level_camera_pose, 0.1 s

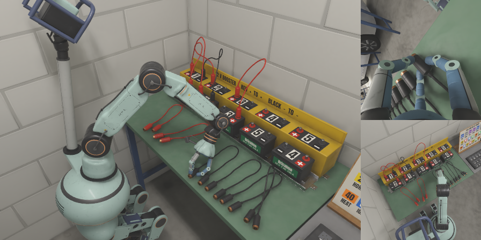R 11 930 840, -47 76 -45, 54 65 53, 27, tips 0 -24 147, 18 9 145, -19 9 146. Base. Camera 949, -3 61 80, 100 5 0
R503732460453576455554565553027t500500500i500500500m500500500 B500500500

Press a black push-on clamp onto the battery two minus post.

R503733460454576455554564554012t500508497i497498499m505497498
